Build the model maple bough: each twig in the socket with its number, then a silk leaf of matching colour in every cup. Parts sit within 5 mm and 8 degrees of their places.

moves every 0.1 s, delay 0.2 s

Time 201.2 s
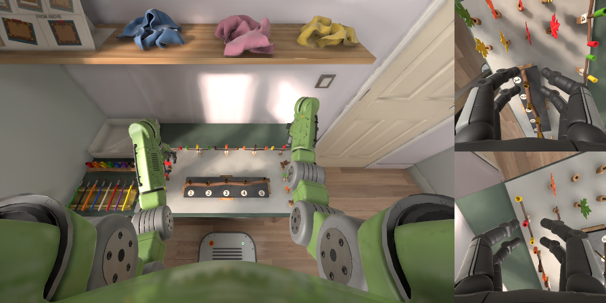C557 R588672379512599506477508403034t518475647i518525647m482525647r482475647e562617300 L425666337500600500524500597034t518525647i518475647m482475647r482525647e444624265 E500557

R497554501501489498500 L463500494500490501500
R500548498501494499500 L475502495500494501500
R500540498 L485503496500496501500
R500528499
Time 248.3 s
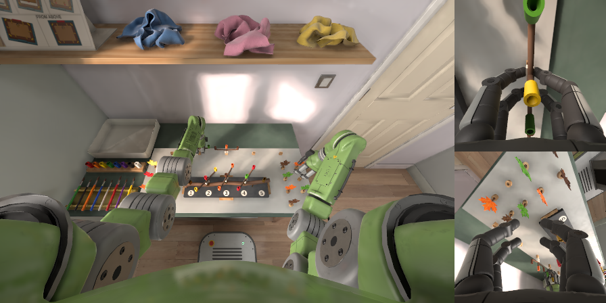C557 R588664331483598513441500419034t519475646i518525647m482525646r482475646e559626261 L458700384494600507500493600006t519510646i518488646m482495645r482504645e455617305 E500557

L495483466498486499500
L494485464498482498500
L495488466498481498500
L495490468498480499500
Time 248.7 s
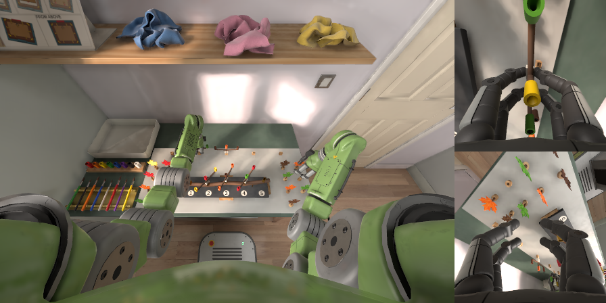C557 R588664331483598513441500419034t519475646i518525647m482525646r482475646e559626261 L456693376494600506488493599006t519510646i518488646m482495645r482504645e454621295 E500557

L495490470498480499500
L495491471498480499500
L496491471497481499500
L496492470497481500500
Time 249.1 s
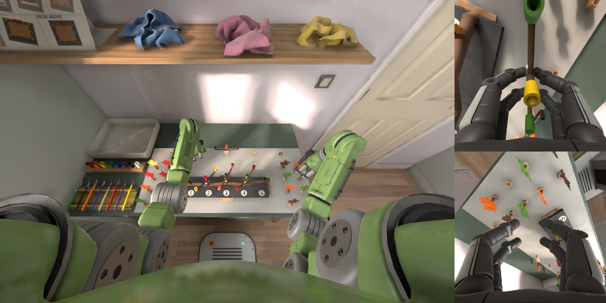C557 R588664331483598513441500419034t519475646i518525647m482525646r482475646e560626261 L455688363495600503462495592006t519510646i518488646m482495645r482504645e453626284 E500557

L495492470498480500500
L495492469498480500500
L495491467498481500500
L495491465497481500500
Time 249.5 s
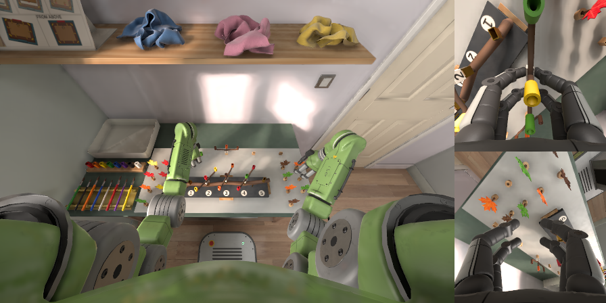C557 R588664331483598513441500419034t519475646i518525647m482525646r482475646e559626261 L453685351495600499438498578006t519510646i518488646m482495645r482504645e452628274 E500557

L495493465497483500500e498498474
L495495468498487500500
L496502477499492500500
L498507488499496500500
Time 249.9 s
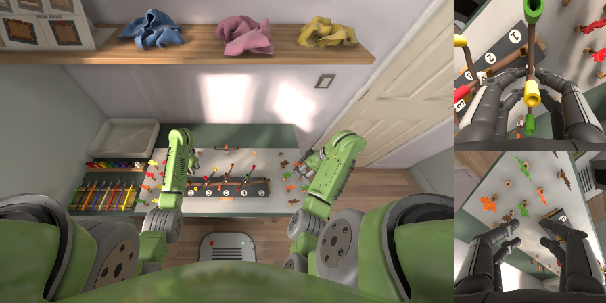C557 R588664331483598513441500419034t519475646i518525647m482525646r482475646e559626261 L451681337496600496420500560006t519510646i518488646m482495645r482504645e451629264 E500557

L499507497
hold
hold
L500499499
